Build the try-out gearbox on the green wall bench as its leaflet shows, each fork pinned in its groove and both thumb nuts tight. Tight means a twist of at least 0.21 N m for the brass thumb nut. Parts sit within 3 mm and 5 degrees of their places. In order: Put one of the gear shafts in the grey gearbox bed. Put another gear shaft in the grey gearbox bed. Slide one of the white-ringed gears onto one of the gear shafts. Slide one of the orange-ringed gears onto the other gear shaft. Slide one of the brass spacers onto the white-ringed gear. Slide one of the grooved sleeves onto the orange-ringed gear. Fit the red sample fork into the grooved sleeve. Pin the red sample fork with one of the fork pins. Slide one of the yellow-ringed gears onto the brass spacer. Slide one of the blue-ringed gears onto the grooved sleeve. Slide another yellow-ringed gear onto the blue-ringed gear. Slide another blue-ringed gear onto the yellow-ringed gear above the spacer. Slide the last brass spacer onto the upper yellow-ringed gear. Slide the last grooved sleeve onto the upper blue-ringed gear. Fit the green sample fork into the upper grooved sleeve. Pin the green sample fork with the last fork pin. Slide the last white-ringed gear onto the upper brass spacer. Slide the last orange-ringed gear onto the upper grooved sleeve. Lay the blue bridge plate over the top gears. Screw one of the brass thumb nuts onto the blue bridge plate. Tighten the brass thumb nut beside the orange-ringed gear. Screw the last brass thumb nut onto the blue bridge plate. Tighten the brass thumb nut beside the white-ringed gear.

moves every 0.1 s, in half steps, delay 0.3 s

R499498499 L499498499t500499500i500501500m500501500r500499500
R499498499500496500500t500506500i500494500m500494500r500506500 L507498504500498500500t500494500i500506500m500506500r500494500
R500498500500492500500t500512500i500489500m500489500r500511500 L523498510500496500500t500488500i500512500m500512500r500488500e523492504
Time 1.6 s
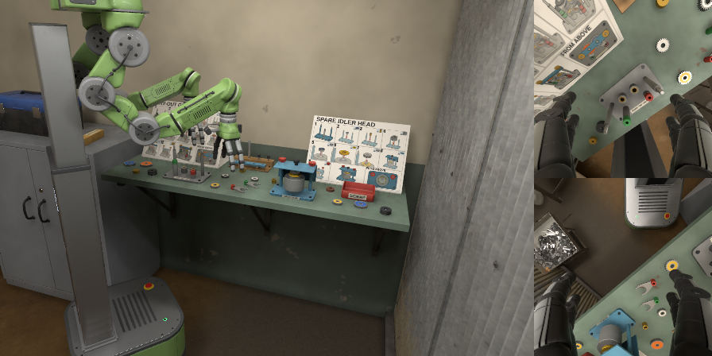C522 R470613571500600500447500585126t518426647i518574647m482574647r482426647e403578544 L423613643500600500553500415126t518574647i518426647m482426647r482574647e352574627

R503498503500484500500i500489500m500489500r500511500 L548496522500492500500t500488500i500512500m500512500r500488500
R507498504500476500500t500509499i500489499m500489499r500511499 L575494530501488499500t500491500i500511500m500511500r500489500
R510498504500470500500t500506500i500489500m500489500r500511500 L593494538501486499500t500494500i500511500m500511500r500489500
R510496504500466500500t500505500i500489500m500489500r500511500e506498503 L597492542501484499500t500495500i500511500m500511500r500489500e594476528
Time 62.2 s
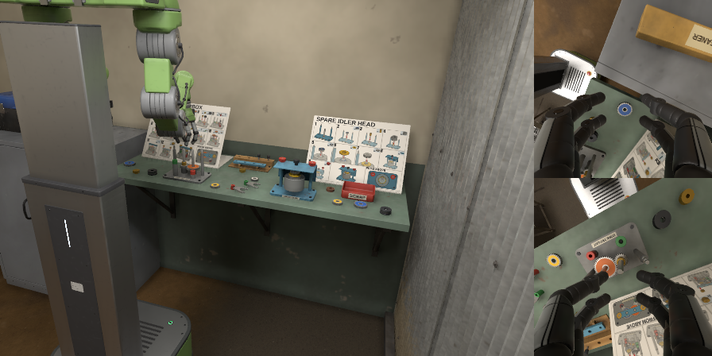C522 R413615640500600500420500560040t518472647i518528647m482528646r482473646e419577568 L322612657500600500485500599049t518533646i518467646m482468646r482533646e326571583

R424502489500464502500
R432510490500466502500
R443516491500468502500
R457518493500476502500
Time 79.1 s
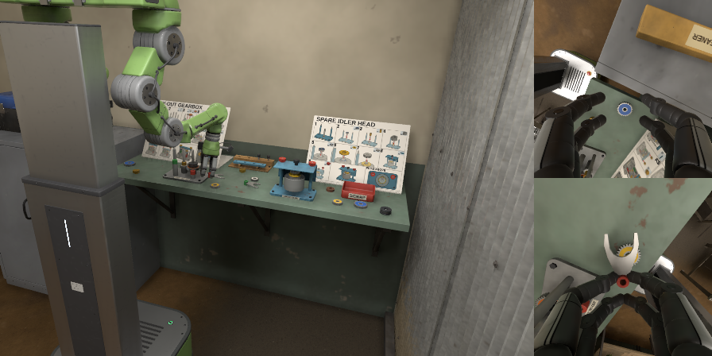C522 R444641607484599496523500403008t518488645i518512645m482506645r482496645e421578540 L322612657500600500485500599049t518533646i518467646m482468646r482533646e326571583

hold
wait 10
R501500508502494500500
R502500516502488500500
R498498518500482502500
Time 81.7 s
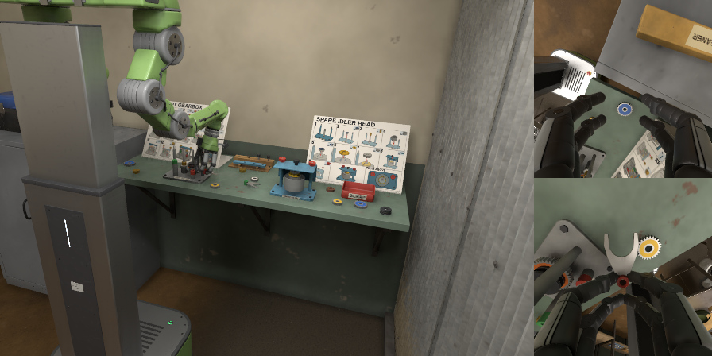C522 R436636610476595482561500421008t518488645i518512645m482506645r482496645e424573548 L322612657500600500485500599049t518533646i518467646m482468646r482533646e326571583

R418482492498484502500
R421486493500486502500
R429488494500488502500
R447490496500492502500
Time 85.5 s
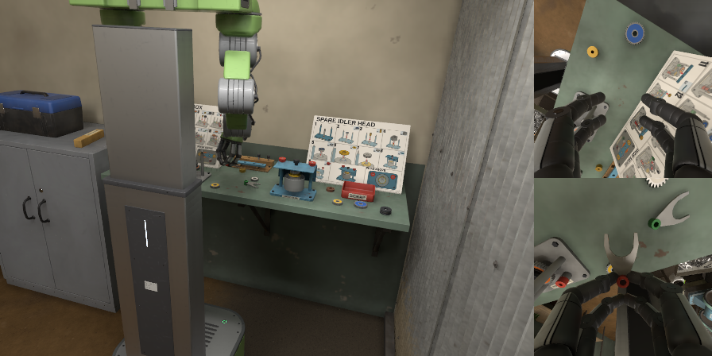C522 R463629611479594473579500439008t518488645i518512645m482506645r482496645e479571550 L380612660500600500485500599049t518533646i518467646m482468646r482533646e384571587

R473510493504480498500
R461512490506474497500
R453512489508470497500
R450514487510468497500
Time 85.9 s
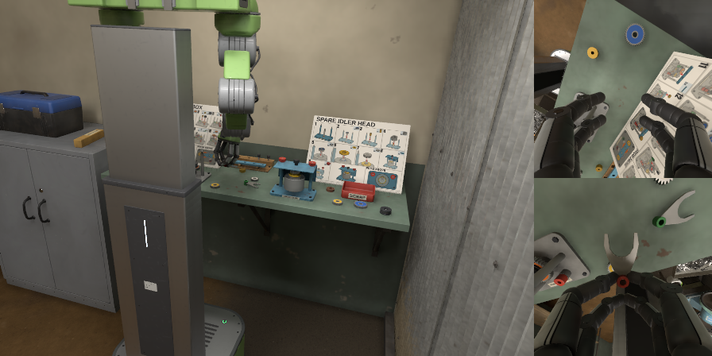C522 R460630610483595473584500445008t518488645i518512645m482506645r482496645e479572550 L379612660500600500485500599049t518533646i518467646m482468646r482533646e384571587

R450514487510468497500
R450510487510468497500
R454506489514470496500
R457506491516472498500
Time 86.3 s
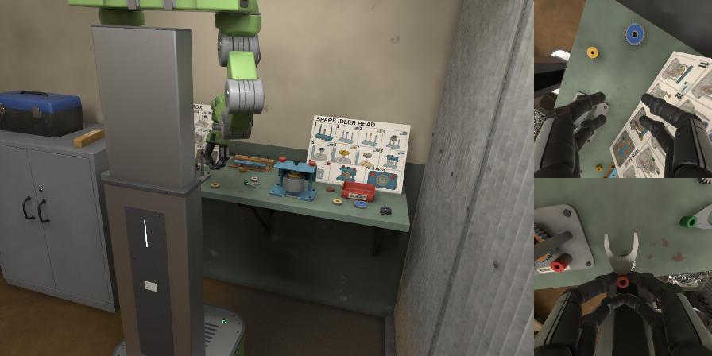C522 R449633608492597475594500467008t518488645i518512645m482506645r482496645e478574550 L379612660500600500485500599049t518533646i518467646m482468646r482533646e384571587

R459504491518472500500
R458504489518470500500
R459504493516470500500
R460504498516472500500
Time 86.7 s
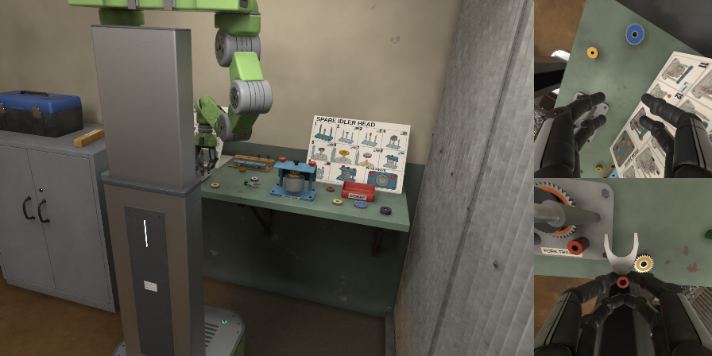C522 R441635607498599484599499486008t518488645i518512645m482506645r482496645e477575549 L379612660500600500485500599049t518533646i518467646m482468646r482533646e384571587

R464504506514476502500
R473506509510482503500
R483508508506490501500
R492508505504496502500
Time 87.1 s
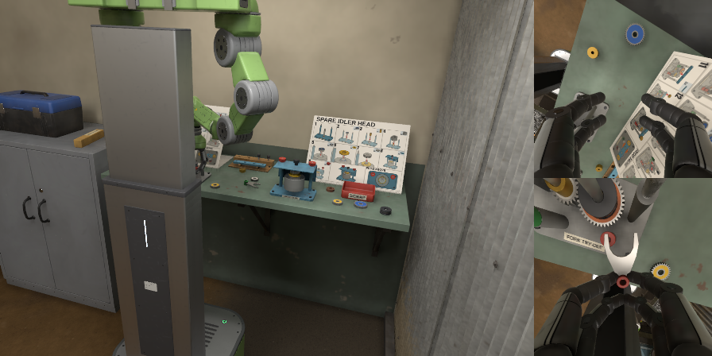C522 R431636607501600497600499510008t518488645i518512645m482506645r482496645e477577548 L379612660500600500485500599049t518533646i518467646m482468646r482533646e384571587

R498506502
R500502500
hold
hold
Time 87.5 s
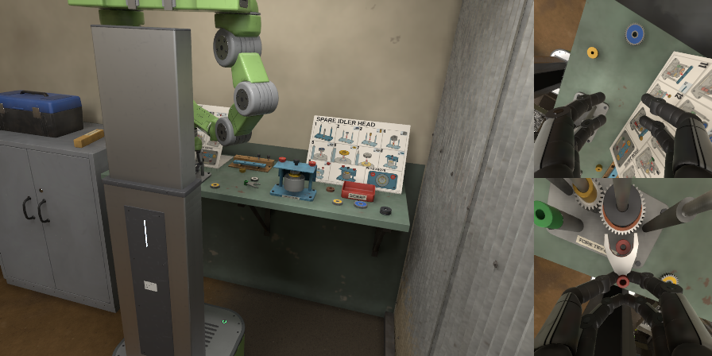C522 R428638609501600500599499515008t518488645i518512645m482506645r482496645e476578549 L379612660500600500485500599049t518533646i518467646m482468646r482533646e384571587

hold
R502504498504502502500
R502506498506502503500
R502506500
R502506500502500500500
R500504504
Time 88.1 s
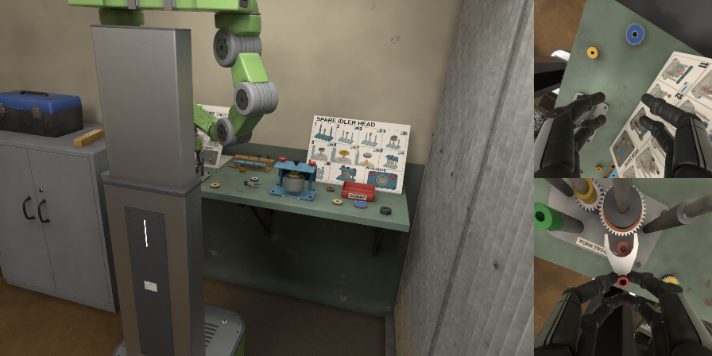C522 R429639609500600502599500514008t518488645i518512645m482506645r482496645e477579547 L379612660500600500485500599049t518533646i518467646m482468646r482533646e384571587

R499500508
R499498510
R499498510
R499498512
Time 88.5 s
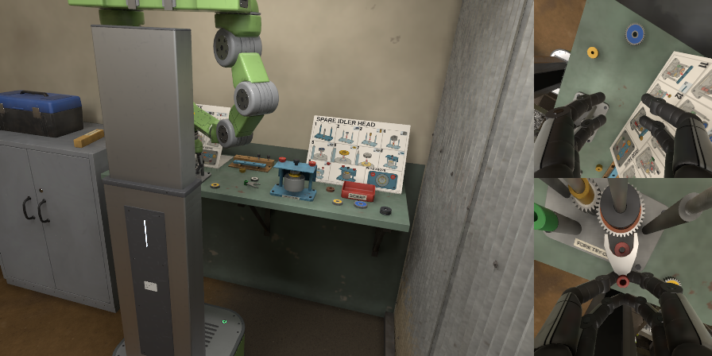C522 R429640610499600503599500514008t518488645i518512645m482506645r482496645e477579548 L379612660500600500485500599049t518533646i518467646m482468646r482533646e384571587

R499498510
hold
R500498500
hold
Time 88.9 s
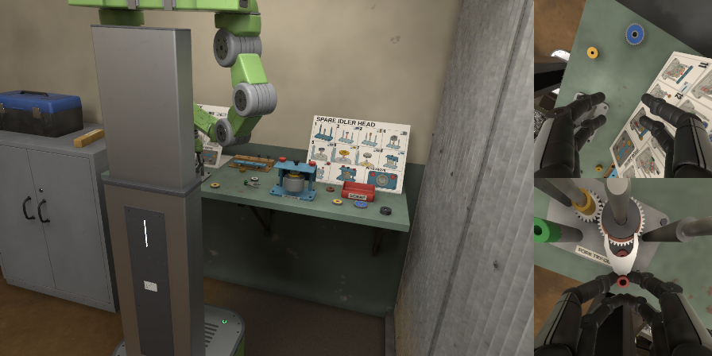C522 R428640613499600503599500514008t518488645i518512645m482506645r482496645e475579550 L379612660500600500485500599049t518533646i518467646m482468646r482533646e384571587

hold
R498500502
R499500508
R499498512
R500498514
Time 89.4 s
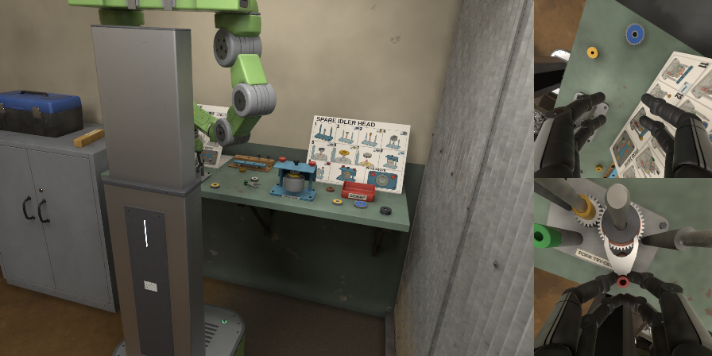C522 R428640614499600503599500514008t518488645i518512645m482506645r482496645e475579551 L379612660500600500485500599049t518533646i518467646m482468646r482533646e384571587

R498498520
R497498527
R497498528
R497500528t501516492i500476488m500476486r500524486
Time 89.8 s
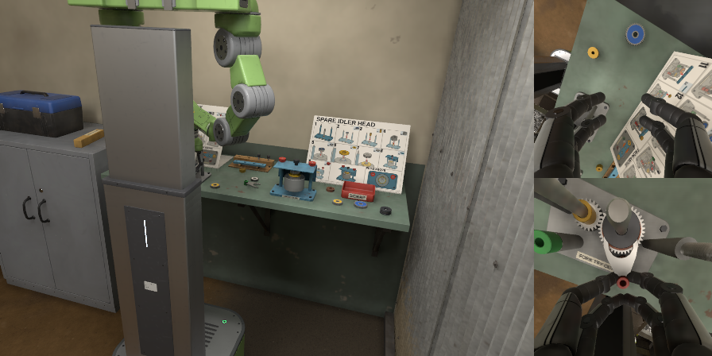C522 R428640615499600502599500514008t517488645i518512645m482506645r482496645e474579552 L379612660500600500485500599049t518533646i518467646m482468646r482533646e384571587

R497500528t501506498i500491497m500491496r500509496
Rt501500500i500499500m500501500r500499500
Rt501500500i500500499m500501500r500499500
Rt501501499i500499499m500501500r500499500
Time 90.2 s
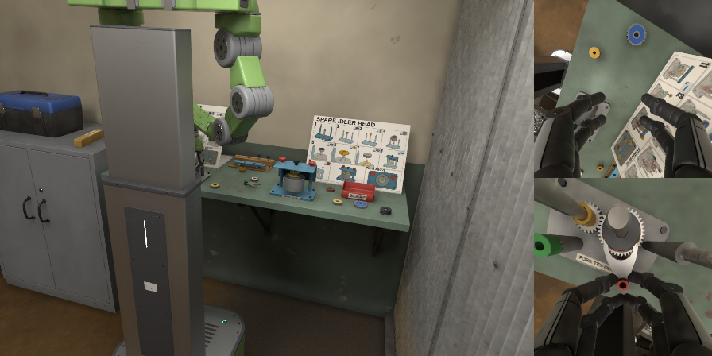C522 R428641616499600502599500513012t516486646i518514646m482506645r482496645e473579553 L379612659500600500485500599049t518533646i518467646m482468646r482533646e384571587

Rt500499499i500501499m500502499r500498499
Rt500496500i500504500m500506500r500494500
Rt501495500i500505500m500509500r500489500
Ri500504501m500509501r500489501
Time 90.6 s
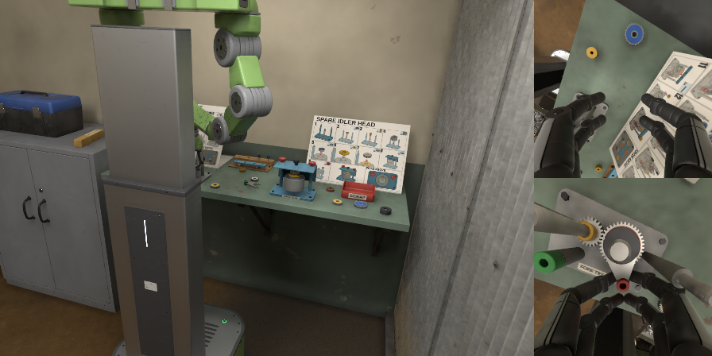C522 R427641620499600503599500514014t517485646i518515646m482508646r482493646e472579555 L379612661501600500485500599049t518533646i518467646m482468646r482533646e384571587

Rt501499501i500501501m500506501
R500500500
hold
hold
